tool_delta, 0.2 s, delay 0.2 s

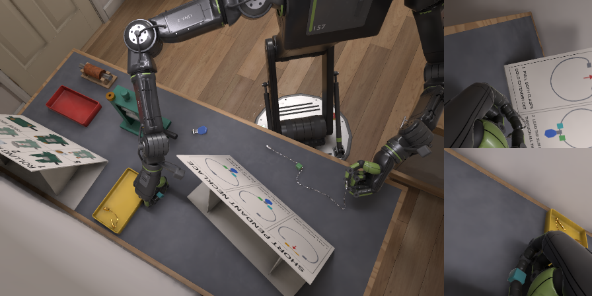R -321 1020 315, 9 99 4, -64 9 -76, 4, tips 18 33 106, 19 59 108, 7 45 63, -10 43 56, -22 42 51. L 218 899 299, -100 0 -5, -4 -60 80, 0, tips 17 -39 106, 19 -51 108, 7 -45 63, -10 -42 56, -22 -42 51. Base. Camera 1871, -11 90 42, 99 12 0

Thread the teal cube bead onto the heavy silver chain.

R500500500500500500496t500504498i500493496m500499501r500499500l500500500 L500500500t503481487i505519485m500500500r500500500l501500500
